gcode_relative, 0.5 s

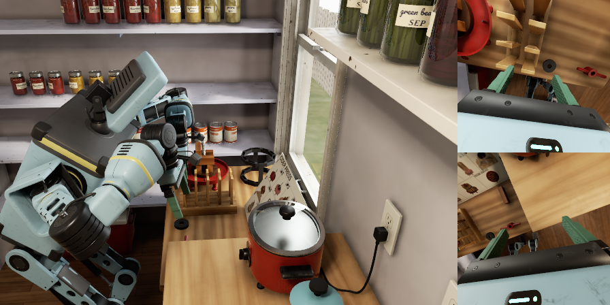R 442 -234 370, 26 0 -97, 0 -100 0, 110. L 366 211 211, 11 3 -99, 15 -99 -1, 78. Base. Camera 638 -1146 1004, -6 89 -46, 100 8 1

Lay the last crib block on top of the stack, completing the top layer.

T2 G91 G1 X48.9 Y-97.5 Z-32.7 A0.6 B-2.8 C-0.7 S64.7
